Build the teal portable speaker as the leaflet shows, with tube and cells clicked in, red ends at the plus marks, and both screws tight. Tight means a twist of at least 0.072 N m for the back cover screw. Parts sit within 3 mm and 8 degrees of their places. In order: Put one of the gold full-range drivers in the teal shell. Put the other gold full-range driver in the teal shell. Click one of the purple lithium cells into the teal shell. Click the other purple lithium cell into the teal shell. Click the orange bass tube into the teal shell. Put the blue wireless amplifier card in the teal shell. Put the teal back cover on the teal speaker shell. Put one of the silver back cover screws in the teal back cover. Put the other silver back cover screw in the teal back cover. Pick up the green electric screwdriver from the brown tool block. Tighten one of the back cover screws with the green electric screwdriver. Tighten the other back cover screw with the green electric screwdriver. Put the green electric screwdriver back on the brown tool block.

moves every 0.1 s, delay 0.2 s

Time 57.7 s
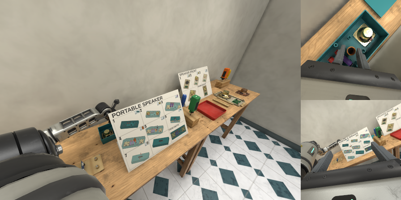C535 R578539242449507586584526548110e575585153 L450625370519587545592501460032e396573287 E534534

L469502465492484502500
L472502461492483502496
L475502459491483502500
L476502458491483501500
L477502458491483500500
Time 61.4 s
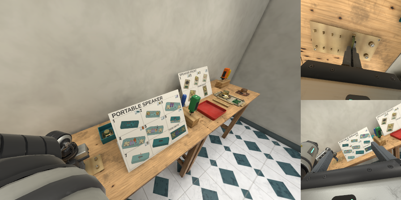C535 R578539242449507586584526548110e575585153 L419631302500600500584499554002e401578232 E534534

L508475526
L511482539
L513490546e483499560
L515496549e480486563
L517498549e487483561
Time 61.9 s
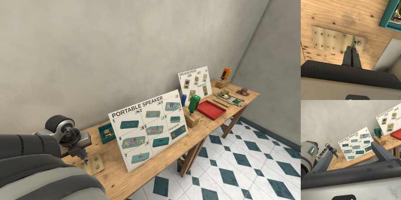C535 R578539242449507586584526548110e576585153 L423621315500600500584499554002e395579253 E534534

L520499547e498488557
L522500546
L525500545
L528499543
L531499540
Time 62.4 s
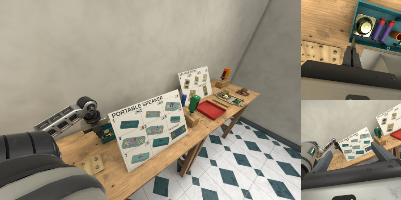C535 R578539242449507586584526548110e576585153 L433620342500600500584500554002e394572285 E534534

L533499538e520489544
L533500536
L532500534
L532504532
L531508529
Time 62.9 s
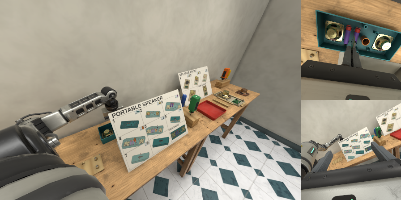C535 R578539242449507586584526548110e575585153 L450619363500600500584500554002e407570308 E534534

L522514519
L510518507
L503515501
hold
L501502499500500500500
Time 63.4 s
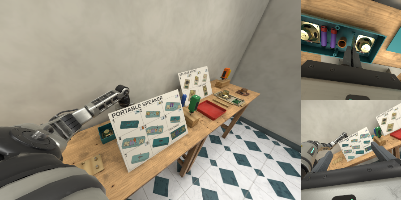C535 R578539242449507586584526548110e575585153 L460625373500600500584500554002e419574314 E534534

hold
hold
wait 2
L501502501
L501503501
L501505501
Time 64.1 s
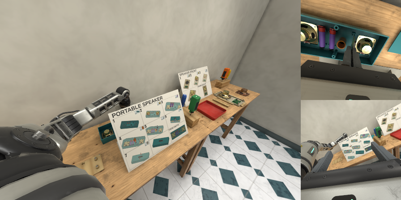C535 R578539242449507586584526548110e575585153 L460626373500600500584500554002e419575314 E534534

L500505500
L500505500
L500506500
L500507500
L500506500
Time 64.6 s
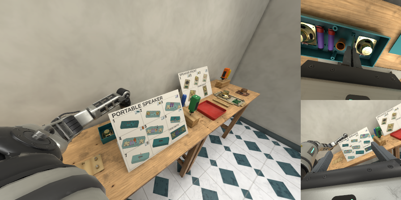C535 R578539242449507586584526548110e576585153 L461629373500600500584500554002e420576314 E534534

L500505500
L500505500
L500506500
L500506500
hold
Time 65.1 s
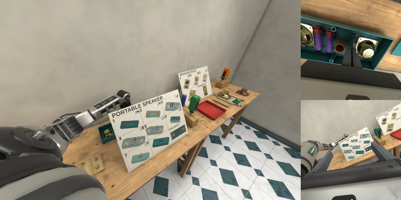C535 R578539242449507586584526548110e575585153 L461632373500600500584500554002e420577313 E534534

L500501500
hold
hold
L500501500500500500510
L500501500500500500506
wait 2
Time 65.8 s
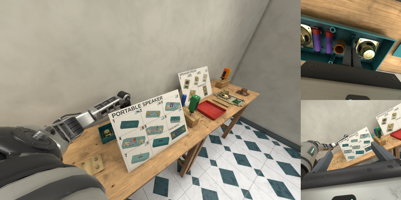C535 R578539242449507586584526548110e575585153 L461633373500600500584500554010e420577313 E534534

hold
hold
L500490500
L500478501500501501500
L501466503503504502500
L502458506506507503500
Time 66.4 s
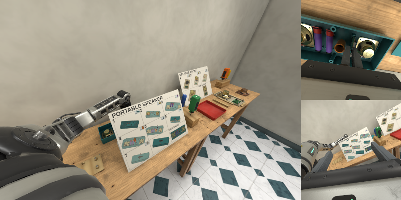C535 R578539242449507586584526548110e575585153 L461629373500600501585500553007e420575314 E534534

L503452508507509504500e497487508
L504450509508511505500e500487509
L504449509509511504500e499483510
L504449510509511504500e496475511
L504449510509511504500e497475511
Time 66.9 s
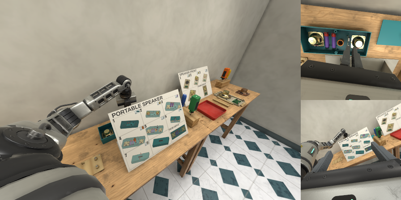C535 R578539242449507586584526548110e576585153 L462603377494599516593500538007e418567318 E534534

L505449510509510503500e497474510
L505450509509510502500e498475509
L505449509509511502500e499475508
L505449509509511501500e500477507
L506448510510511501500e502477507
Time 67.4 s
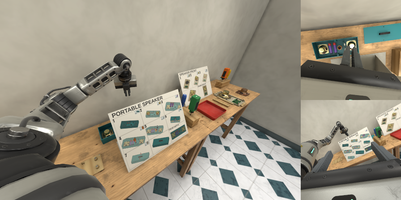C535 R578539242449507586584526548110e576585153 L465575383494594534598500518007e417553324 E534534

L506449510510511501500e505481507
L506449509510511500500e507483507
L506453509509510500500e504481505
L505457508508509500500
L504467506507507500500
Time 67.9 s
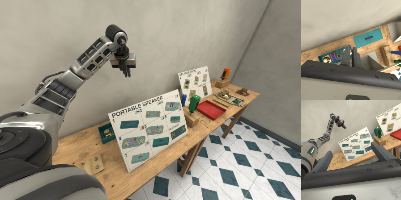C535 R578539242449507586584526548110e576585153 L468547388501586551600500497007e419542327 E534534

L503478505505505499500
L501489503
hold
hold
B500500499
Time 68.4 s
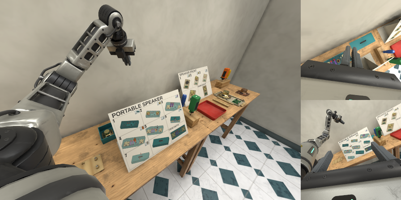C535 R578539242449507586584526548110e575585153 L470536390506582557599500490007e421538328 E534534

L500500500 B500500491
B501500476
L502500500 B502500459
R501500499 B502500446
L502500500 B502500438
B503500434
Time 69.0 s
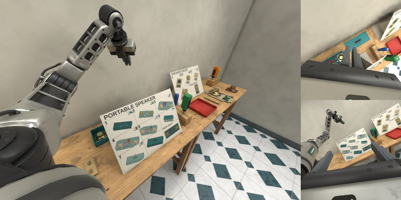C535 R578539242449507586584526548110e575585153 L470536390506582557599500490007e421539328 E534534

B503500436
B502500444
B502500456
B501500470
L499500501 B501500486
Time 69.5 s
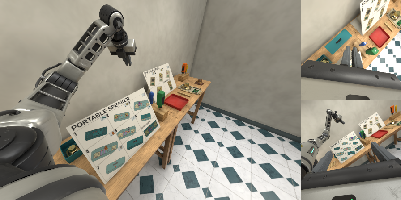C535 R578539242449507586584526548110e575585153 L470536390506582557599500490007e421539329 E534534

R499500501 L498500500 B508500498
B521500502
R501501503 B536500501
B548500500
B554500500
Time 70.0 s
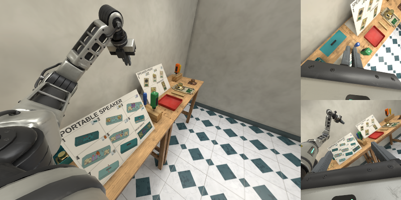C535 R578539242449507586584526547110e576585153 L470536390506582557599499490007e421539329 E534534

B554500500
B549500500
B540500500
B526500500
hold
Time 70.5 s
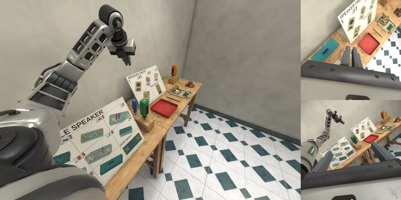C535 R578539242449507586584526548110e575585152 L470536390506582557599500490007e421538328 E534534

B500500508
B498500522
L499500500 B499500538
L499501502 B500500551
L498500500 B501500561
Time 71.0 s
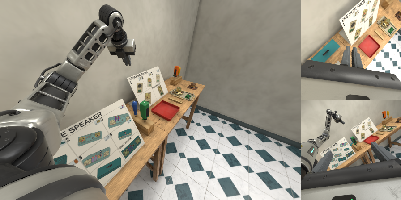C535 R578539242449507586584526548110e575585153 L470536390506582557599500490007e421539328 E534534

B501499567
R500500501 L499501500 B500499569
B500500567
B500500562
B501500552
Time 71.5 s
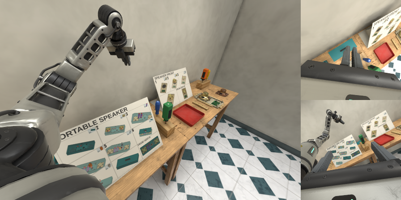C535 R578539243449507586584526548110e574585151 L469536390506582557599499490007e423539330 E534534

L502500500 B500500539
B500500524
R500500499
R501500499 L502499500
hold
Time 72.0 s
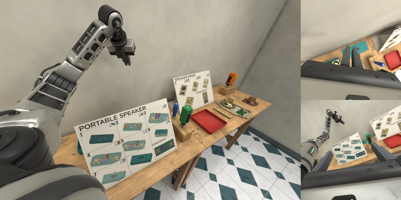C535 R578539242449507586584526548110e576585153 L469536390506582557599499490007e421539328 E534534

L500500500
hold
hold
hold
hold
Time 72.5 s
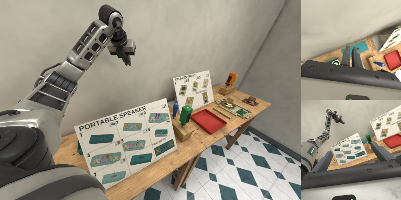C535 R578539242449507586584526548110e576585153 L470536390506582557599500490007e421539328 E534534

Le495493498
Le490486496
Re500500500 Le489485494
Re500500499 Le491486495
Le491487494
Le492487494
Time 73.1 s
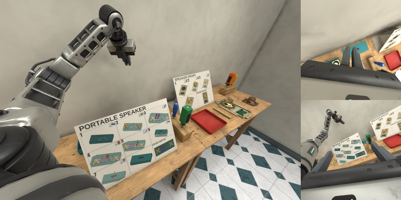C535 R578539242449507586584526548110e576585153 L470536390506582557599500490007e417533326 E534534

Le494486495
Le494489495
Le496488496
Le496489496
Le497488496
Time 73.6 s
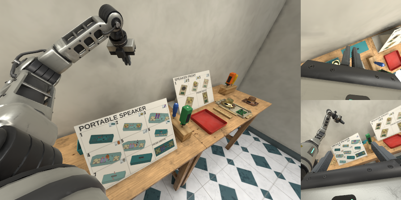C535 R578539242449507586584526548110e576584153 L470536390506582557599500490007e413526324 E534534

Le496489495
Le497490496
Le498488496
hold
Le499495498
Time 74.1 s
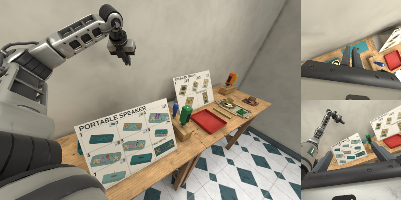C535 R578539242449507586584526548110e576584153 L470536390506582557599500490007e411519321 E534534

hold
hold
hold
L504507502500503500507
L507516503499506500514
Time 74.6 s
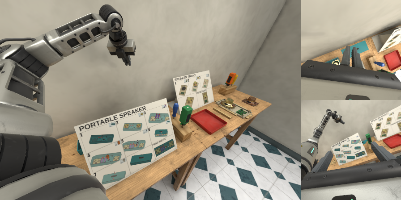C535 R578539242449507586584526548110e576585153 L470536390506582557599500490007e411518321 E534534

L510530505498509500500
L512541506497512501508
L513547506497514501500
L514548506498515501507
L514549506498515501500
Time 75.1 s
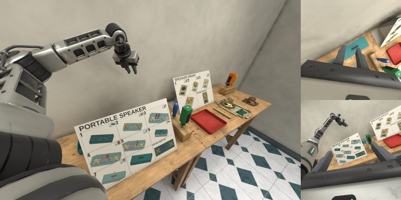C535 R578539242449507586584526548110e575584153 L476556393517585551595500469036e411523321 E534534

L514549506497515501500e506506505
L514549506497515501500
L514549505498515501500
L513550505498515501500
L513549506498514501500
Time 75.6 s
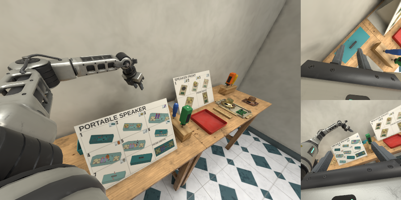C535 R578539242449507586584526548110e576584153 L483581396527587541584500445036e415528325 E534534

L514549506498514502500
L514549505498515502500
L513549505498515502500
L512548506499514502500
L512545505499514502500
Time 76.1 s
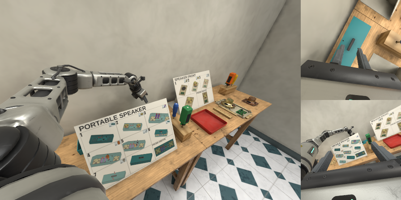C535 R578539242449507586584526548110e576584153 L490608399533590529565500424036e427537331 E534534

L510541504499513502500
L507532503499510501500
L504523501500507501500
L502512500
hold
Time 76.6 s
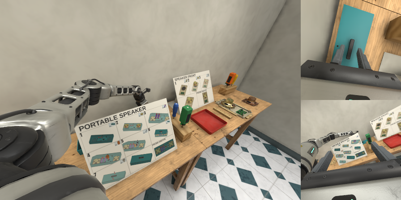C535 R578539242449507586584526548110e576584152 L495628401536591519548500412036e440550333 E534534

hold
hold
hold
L500507500
L500514500
L500515500499501500500
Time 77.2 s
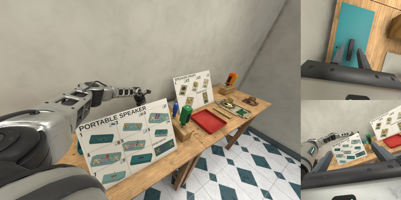C535 R578539242449507586584526548110e576584153 L495630401536591520548500412036e441551333 E534534

L500511500
L500507500
L500504500
hold
hold
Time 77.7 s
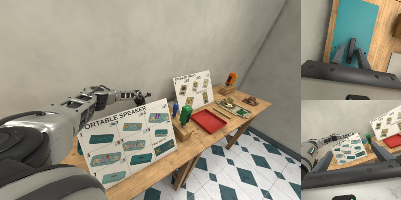C535 R578539242449507586584526548110e576584153 L495636401536591519547499412036e445555333 E534534

L500500500500500500464
hold
hold
hold
hold
hold
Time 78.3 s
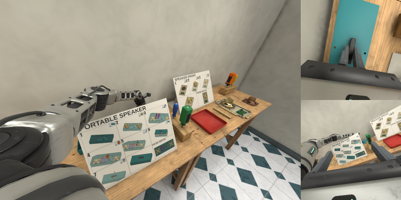C535 R578539242449507586584526548110e576584153 L495636401536591519547500412013e445555333 E534534

L499490499
L497480497e486481502
L490471492e474474501
L482468484
L473472476500500500500
L467478470
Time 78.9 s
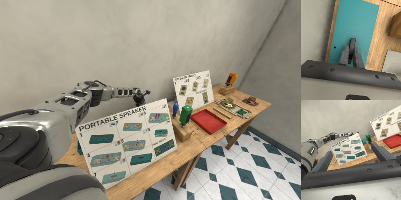C535 R578539242449507586584526548110e575585153 L492627398536591519547500412013e433545333 E534534

L464486467
L463491466
L463495466
L463497466
L462499466
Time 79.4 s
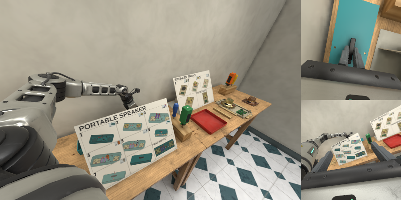C535 R578539242449507586584526548110e576584153 L474618381536591519547500412013e408538320 E534534

L462500466
L462499466
L462499466
L462499466e476495460
L463500467499501501500e479497459
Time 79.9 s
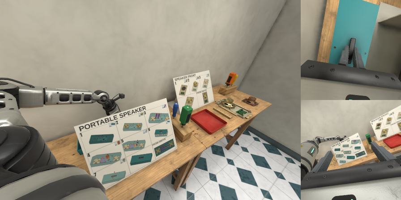C535 R578539242449507586584526548110e576584153 L453617363536591519547500412013e390535300 E534534

L466501469e483498461
L470502472
L478505479
L486509487
L494506495500500500500
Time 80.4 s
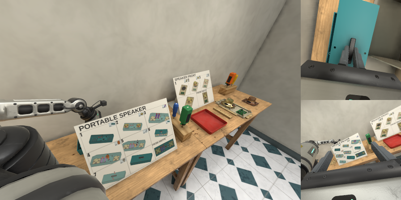C535 R578538242449507586584526548110e576584153 L434617346535592518547500411013e382533281 E534534

hold
hold
L500500500
L499500501
L496502507
L493503513
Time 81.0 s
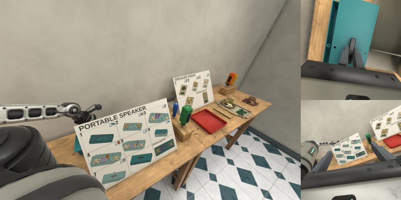C535 R578539242449507586584526548110e576584153 L432620344535592518546500411013e382533279 E534534

L492506514
L494508511
L497507506
L499506502
L499506500
